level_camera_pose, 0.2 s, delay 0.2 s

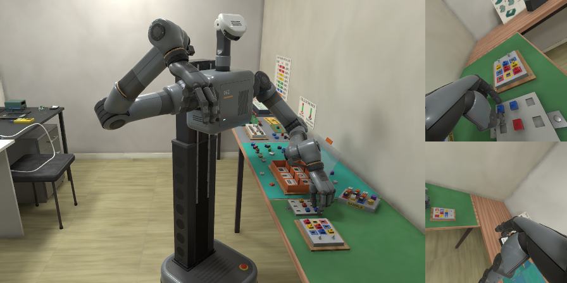R -34 210 807, 0 100 0, 74 0 -67, 96, tips 17 -13 122, 29 106 123, 6 107 125, -18 107 121. L 407 617 1020, 0 100 -1, -38 1 92, 9, tips 16 -29 123, 25 -64 125, 6 -44 75, -13 -41 67. Base. Camera 644, 1 34 94, 100 -2 0
R491552452500600500574500433096t500500500i500500500m500500500r500500500 L602654505500600499462501592009t500500500i500500500m500500500r500500500 B500500500

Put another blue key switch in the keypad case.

L602655505500600499462501592000t501494500i500506500
